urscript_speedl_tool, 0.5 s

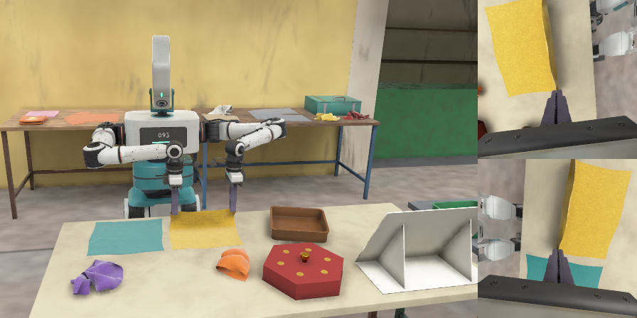R -232 729 1588, -1 100 0, 22 1 -98, 2. L 0 728 1636, 0 100 1, -21 -1 98, 2. Base. Camera 1606, 1 30 95, 100 -4 0

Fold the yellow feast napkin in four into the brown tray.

speedl(in_tool([-0.004, 0.102, -0.009, -0.01, 0.01, 0.00]), a=5) # right
rq_move(255) # right
speedl(in_tool([0.003, -0.100, -0.010, 0.00, 0.00, 0.00]), a=5) # left
rq_move(255) # left
set_base([0.000, 0.000, 0.000])
